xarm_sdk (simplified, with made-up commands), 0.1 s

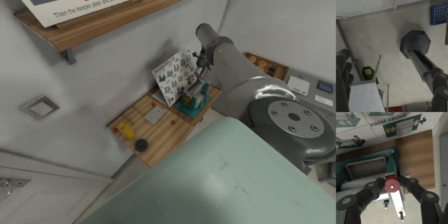R 566 -654 175, 1 -1 -100, 9 -100 1, 18, tips 0 -19 145, 23 103 128, 0 17 149, -23 101 131. L 295 468 578, 0 -2 -100, 0 -100 2, 126, tips 0 76 145, 23 -74 147, 0 -74 147, -23 -74 147. Base. Head -36 56. Camera 114 -42 767, 45 -32 -83, -59 -81 0
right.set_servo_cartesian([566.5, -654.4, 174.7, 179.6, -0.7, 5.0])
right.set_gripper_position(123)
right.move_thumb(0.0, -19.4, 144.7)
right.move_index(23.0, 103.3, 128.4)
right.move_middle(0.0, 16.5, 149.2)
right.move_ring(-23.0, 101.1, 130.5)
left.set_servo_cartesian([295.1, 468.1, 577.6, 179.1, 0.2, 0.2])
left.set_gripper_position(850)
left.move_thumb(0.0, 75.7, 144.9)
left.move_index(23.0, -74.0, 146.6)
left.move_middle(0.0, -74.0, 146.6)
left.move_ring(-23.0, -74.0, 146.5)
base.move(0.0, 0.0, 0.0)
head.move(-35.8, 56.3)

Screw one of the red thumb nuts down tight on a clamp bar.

right.set_servo_cartesian([561.7, -655.5, 173.9, 179.9, -0.2, -5.8])
right.set_gripper_position(24)
right.move_thumb(0.0, -11.0, 141.7)
right.move_index(23.0, 103.4, 128.3)
right.move_middle(0.0, 3.5, 145.5)
right.move_ring(-23.0, 103.1, 128.6)
left.set_servo_cartesian([294.2, 468.2, 577.4, 179.0, 0.1, 0.2])
head.move(-35.7, 56.2)
